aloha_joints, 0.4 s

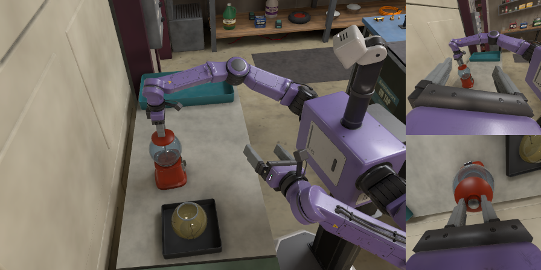R joints 119 39 54 53 82 110 168, 624 -401 301, 0 0 -100, 29 96 0, 36. L joints 147 68 59 118 21 -48 101, 413 78 559, 7 -99 -7, -92 -4 -38, 94. Torso joints 840. Base. Camera 735 632 1222, -19 -70 -69, -95 32 -6
[2.562, 1.184, 1.024, 2.057, 0.375, -0.842, 1.769, 1.00, 2.069, 0.687, 0.938, 0.918, 1.432, 1.914, 2.925, 0.38, 0.840, 0.000, 0.000, 0.000]

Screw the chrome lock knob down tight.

[2.563, 1.184, 1.024, 2.058, 0.374, -0.841, 1.769, 1.00, 2.074, 0.688, 0.931, 0.920, 1.439, 1.911, 2.612, 0.38, 0.840, 0.000, 0.000, 0.000]
